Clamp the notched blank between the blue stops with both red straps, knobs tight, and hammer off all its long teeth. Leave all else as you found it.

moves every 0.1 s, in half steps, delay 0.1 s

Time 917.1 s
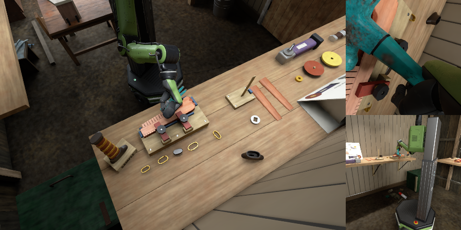C565 R488666328443544431582540459000t534565602i520542563m505540564r490538561e450664414

R494498494m500509498
R535470528507502485500
R603426585522512457500i501504497
R652378638534516437500r499506491
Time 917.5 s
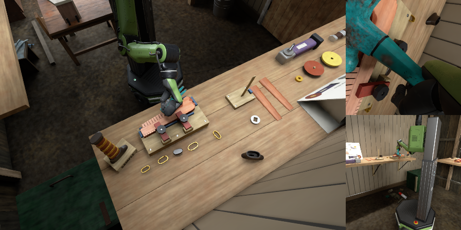C565 R490665329444547432582539458000t534565602i520542563m505540564r490537559e452663414

R661350670541516435500e657440516
R572422590520506471500e570466511
R445550441485492522500
R340654336463480564500i499504497
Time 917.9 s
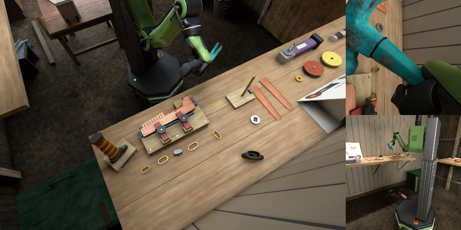C565 R516643355460575447588516455000t534565602i521542563m506540563r490537558e475656416

R283662312456472585500r499506492
R321606370468474569500
R493500502500496506500e491502501
R490498493496498501500
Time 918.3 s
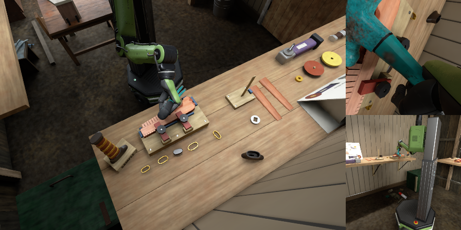C565 R489665329444544430582539458000t534565602i521542563m506540564r490537559e449664415

Ri500503496
R490498493
R495498496e491502501
Re492508499
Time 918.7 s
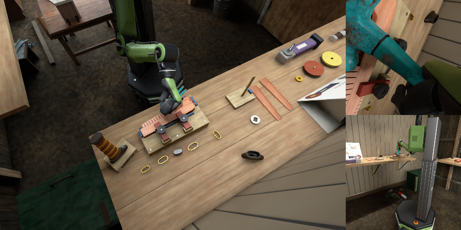C565 R488665328443544431582538457000t534565602i521542563m506540564r490537560e448663415

hold
hold
R562458549516506476500
R630410608532514451500
